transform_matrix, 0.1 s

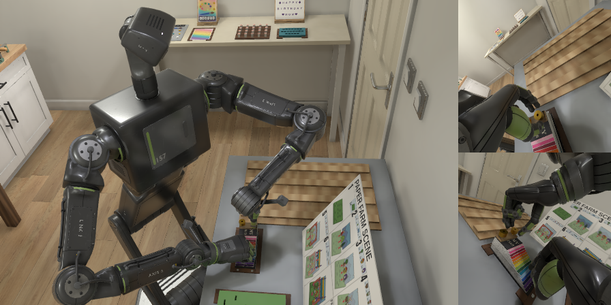R 330 31 42, -2 40 -92, 41 84 36, 0, tips 21 44 80, 17 48 125, 6 44 74, -10 40 66, -22 38 60. L 282 128 75, 1 1 -100, 72 -69 0, 26, tips 15 -27 124, 24 -69 125, 6 -67 125, -10 -41 61, -22 -40 54. Base. Camera 914 -488 1069, -59 51 -63, 69 72 -7
right matrix: -0.911 0.412 -0.018 0.330 0.371 0.837 0.401 0.031 0.180 0.359 -0.916 0.042; gripper: 0.000; thumb: 0.021 0.044 0.080; index: 0.017 0.048 0.125; middle: 0.006 0.044 0.074; ring: -0.010 0.040 0.066; little: -0.022 0.038 0.060
left matrix: 0.694 0.720 0.013 0.282 0.720 -0.694 0.007 0.128 0.014 0.005 -1.000 0.075; gripper: 0.026; thumb: 0.015 -0.027 0.124; index: 0.024 -0.069 0.125; middle: 0.006 -0.067 0.125; ring: -0.010 -0.041 0.061; little: -0.022 -0.040 0.054
base: 0.000 0.000 0.000

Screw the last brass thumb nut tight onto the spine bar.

right matrix: -0.911 0.412 -0.018 0.330 0.371 0.838 0.400 0.031 0.180 0.358 -0.916 0.042; ring: -0.010 0.040 0.067
left matrix: 0.308 0.951 0.007 0.281 0.951 -0.308 0.000 0.128 0.002 0.007 -1.000 0.081; thumb: 0.014 -0.026 0.124; index: 0.024 -0.067 0.125; middle: 0.006 -0.068 0.125; ring: -0.010 -0.041 0.063; little: -0.022 -0.040 0.057
